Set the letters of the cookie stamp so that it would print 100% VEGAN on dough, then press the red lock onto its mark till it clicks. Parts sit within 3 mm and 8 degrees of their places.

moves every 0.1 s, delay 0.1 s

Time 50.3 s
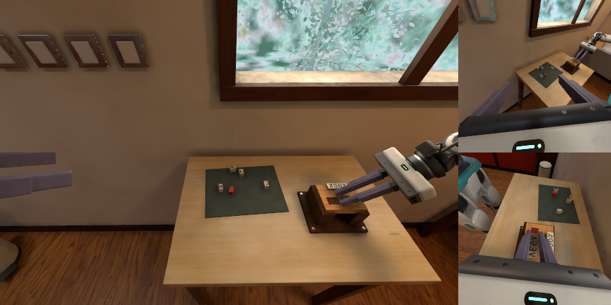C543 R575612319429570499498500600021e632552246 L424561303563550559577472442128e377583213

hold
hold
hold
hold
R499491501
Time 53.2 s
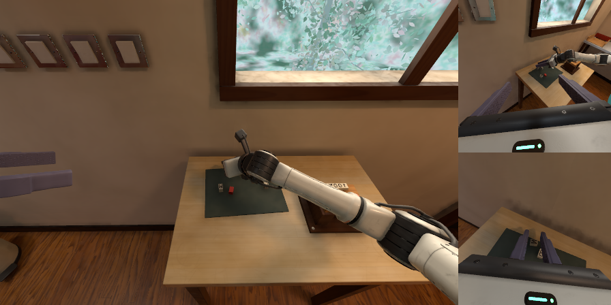C543 R500625366474568569594501535031e582586281 L424561303563551559577473442128e376583213

hold
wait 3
R501506499e502498502
R502511499500501500500e504495503
R502512500e504494504
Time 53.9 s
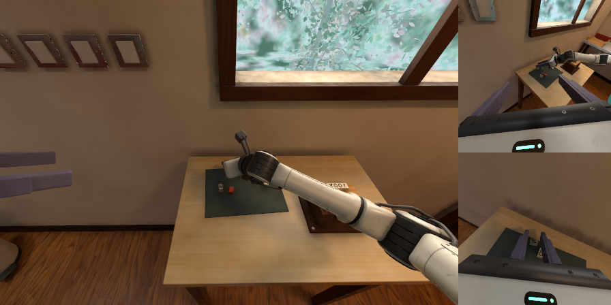C543 R500626366474568569594500535031e582586281 L424561303563551559577472442128e376583213

R500509500e503494504
R500506499e502496502
hold
hold
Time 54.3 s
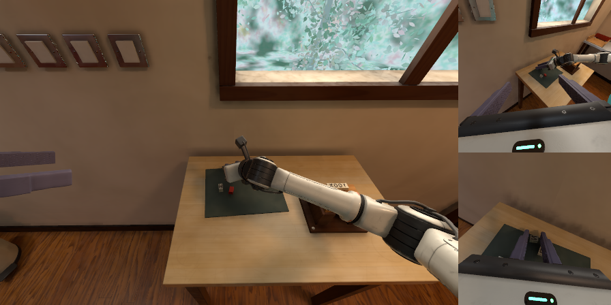C543 R501630366474568569594500534031e584584282 L424561303563551559577472442128e376583213

R500500500500500500482
hold
R500500500
hold
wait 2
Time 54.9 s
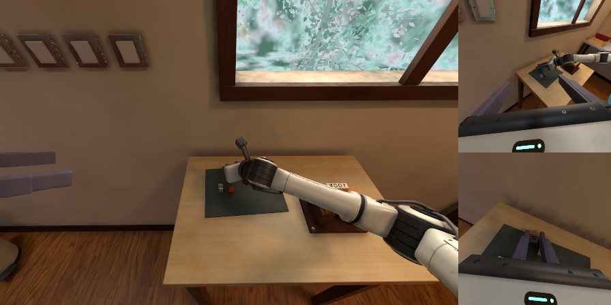C543 R501630366474568569594500534021e584584282 L424561303563551559577472442128e376583213

hold
hold
R500491500
R501480499500499500500
R505469497500494499500
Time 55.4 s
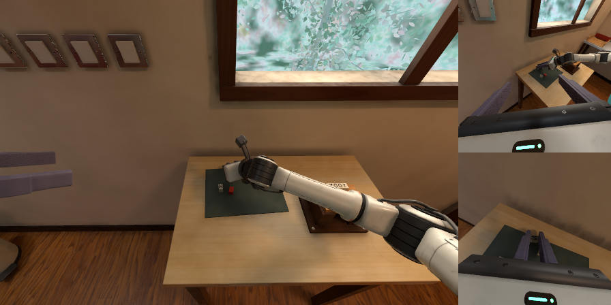C543 R501626365474567569594500535021e585582283 L424561303563551559577472442128e376583213

R510464493500488499500
R520465486500483500500
R528470480499481501500
R534475477499481501500
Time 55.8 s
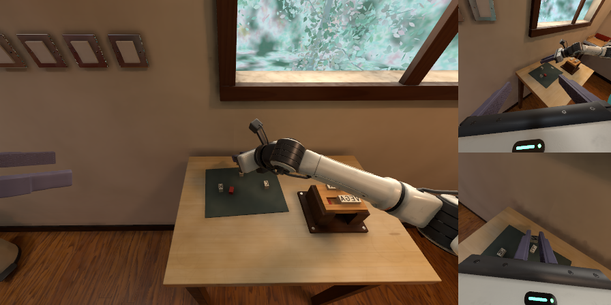C543 R509612360460568562584500555021e601572281 L424561303563550559577472442128e376583213

R536479475499481500500
R537484474500481500500
R538487473500481500500
R540490473499481500500
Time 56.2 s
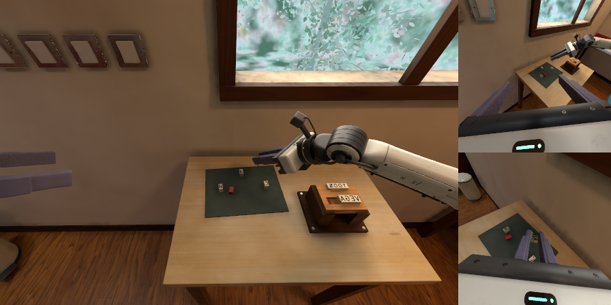C543 R525604349445568548565499576021e620560268 L424561303563550559577472442128e376583213

R540491473499482500500
R540493473500482501500
R541495473500481500500
R541496473499481500500
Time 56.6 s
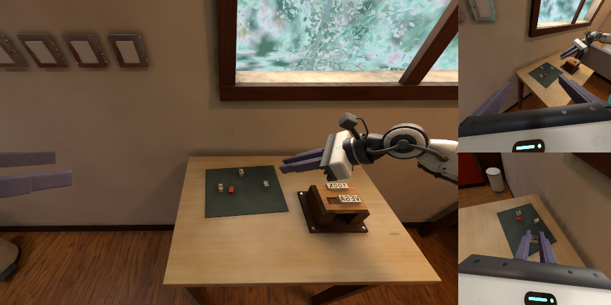C543 R540601338435568534546500589021e628553257 L424561303563550559577472442128e376583213

R541498472499481500500
R541501472500481501500
R541504472500481500500
R539508474499482500500
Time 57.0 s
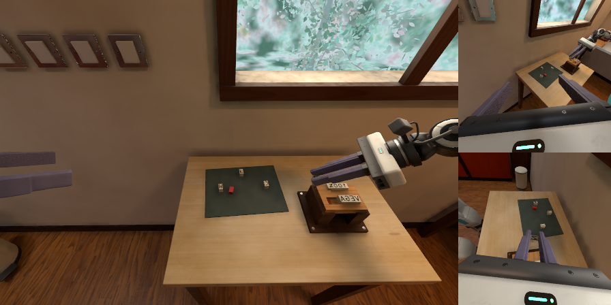C543 R560601325427568513516499599021e633547246 L424561303563550559577472442128e376583213

R534512477499483500500
R522517485499488500500
R509520493
R502514498500498499500
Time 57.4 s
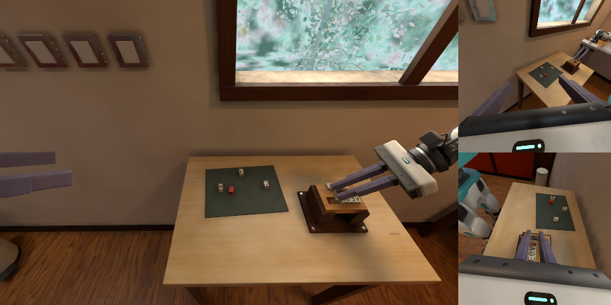C543 R570606319426567500500500600021e633547245 L424561303563551559577472442128e376583213

hold
R501501500
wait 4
R501501500
R502502500
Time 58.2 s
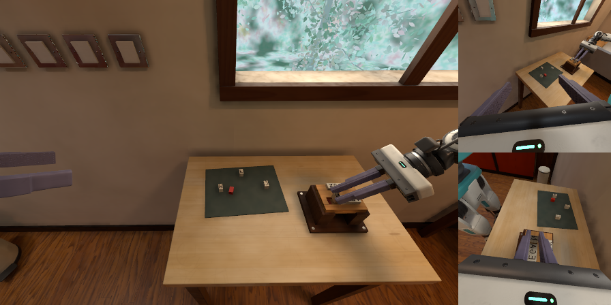C543 R570609318427568499499500600021e633548246 L424561303563551559577472442128e376583213

R502504501
R500505501
R500506500
R500505500
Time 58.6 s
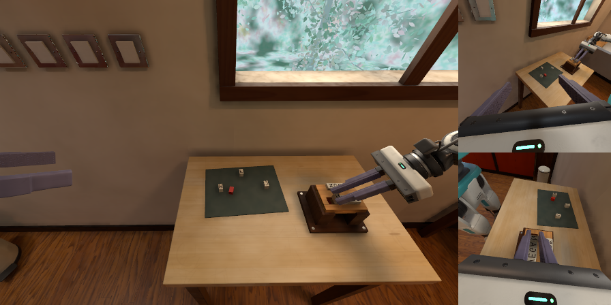C543 R571610318427568499499500600021e633549246 L424561303563551559577472442128e376583213

R500505500
R501504500
R502502500
R503501500
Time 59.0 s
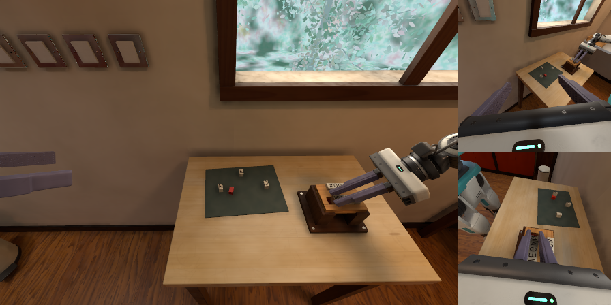C543 R571612318426568499499500600021e633550247 L424561303563551559577472442128e376583213

hold
hold
R501501500500500500510
hold
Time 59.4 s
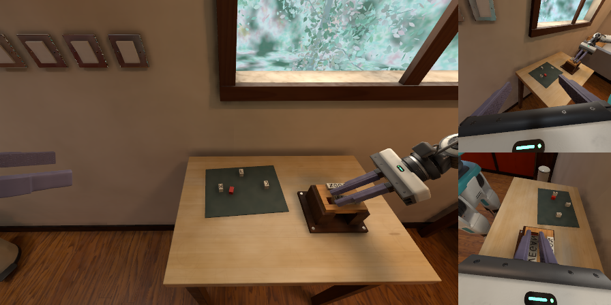C543 R572612318426567499499500600021e633550247 L424561303563550559577472442128e376583213

hold
hold
hold
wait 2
R499490500
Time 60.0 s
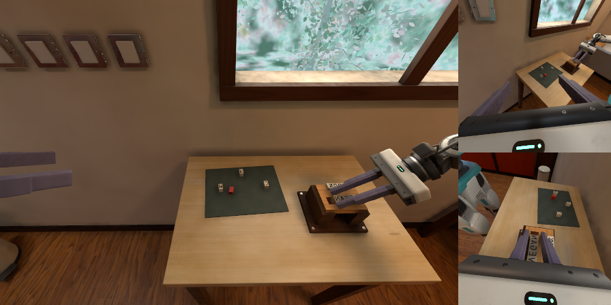C543 R572612318426568499499500600031e633550247 L424561303563551559577472442128e376583213

R495481501500501500500
R481480506500502499500
R464486511500502499500
R453492514500503499500e493506519
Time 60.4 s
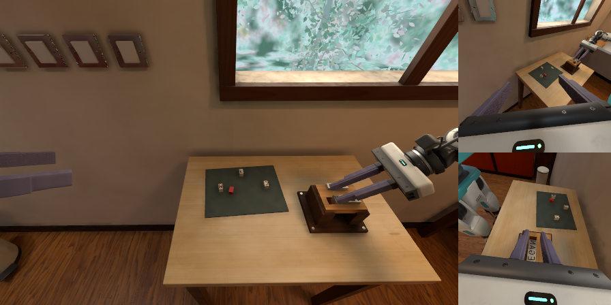C543 R566605320427568501501500600031e632549248 L424561303563551559577473442128e376583213

R449497515500504500500
R447501515500504500500
R447504515500503499500
R447505516500503499500
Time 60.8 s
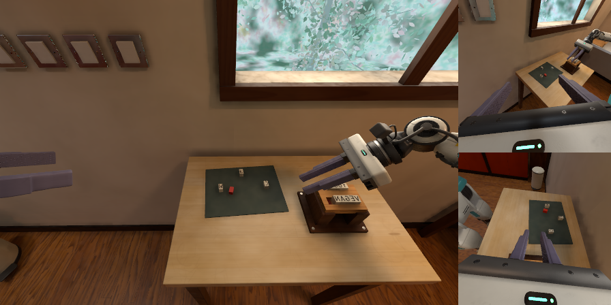C543 R543605326428569504505500600031e627555259 L424561303563551559577473442128e376583213

R448507515500504500500
R449510515501504500500
R449513515501504499500
R450517515500504499500e472511529
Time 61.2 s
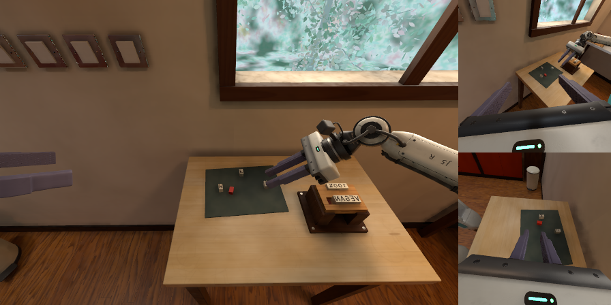C543 R523608332429570507510501600031e619560269 L424561303563551559577473442128e376583213

R452521514500504499500
R459526512501504500500
R468530510501503500500
R482529506500503499500
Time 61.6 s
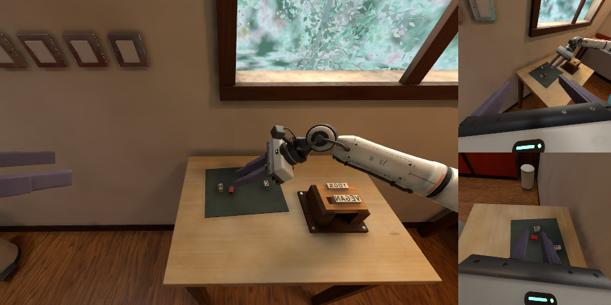C544 R503616338430570510515500599031e606565281 L424561303563551559577472442128e376582213

R492524502
R498513501
R501505500
hold
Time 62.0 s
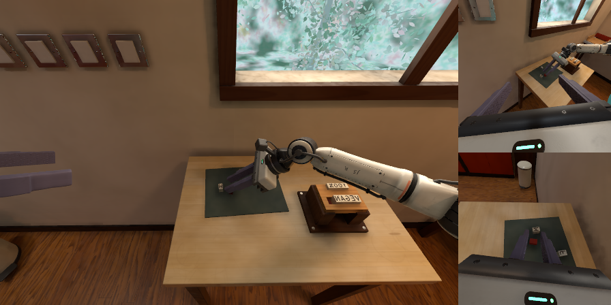C543 R497626340431571512517500598031e601570283 L424561303563551559577473442128e376582213

hold
hold
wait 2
R500505500
R500509500500501500500
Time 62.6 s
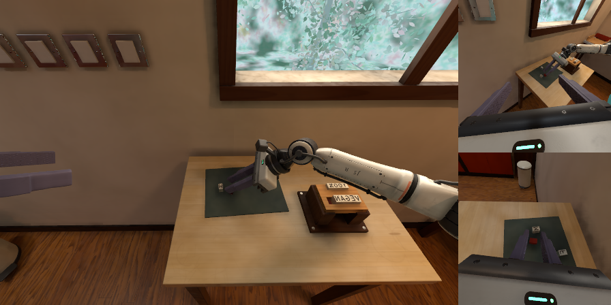C543 R497626340431571512517500598031e601570282 L424561303563551559577472442128e376583213

R500511500
R500509500
R500506500
R500502500
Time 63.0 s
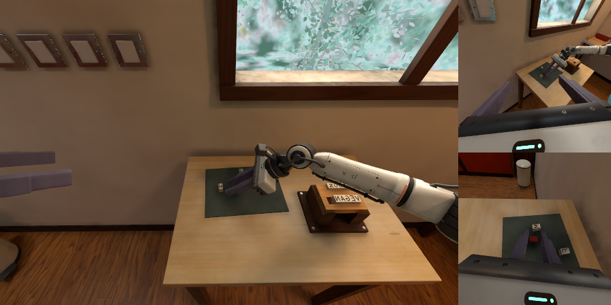C543 R497630340431571513518500598031e600571282 L424561303563551559577472442128e376583213

hold
R500499500500500500481
hold
R500500500
hold
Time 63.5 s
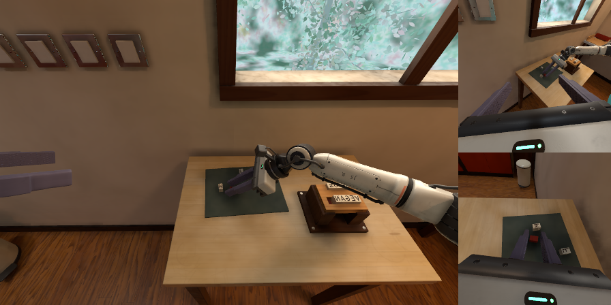C543 R497630340431571513518500598023e600572282 L424561303563551559577472442128e376583213

hold
hold
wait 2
R500489500
R501478500
